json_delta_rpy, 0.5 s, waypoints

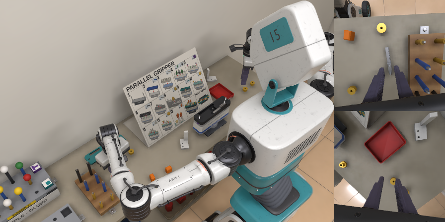R 440 -299 941, 0 1 -100, 70 -71 -1, 30. L 385 475 896, 0 0 -100, -18 98 0, 26. Base. Camera -320 747 2070, 54 -40 -74, -60 -80 0

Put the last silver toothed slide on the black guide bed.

{"right": {"position": {"x": -0.1, "y": 0.0, "z": 0.0}}, "left": {"position": {"x": -0.3, "y": 0.2, "z": -21.3}, "rotation": {"roll": 0.0, "pitch": -0.1, "yaw": 0.0}}}
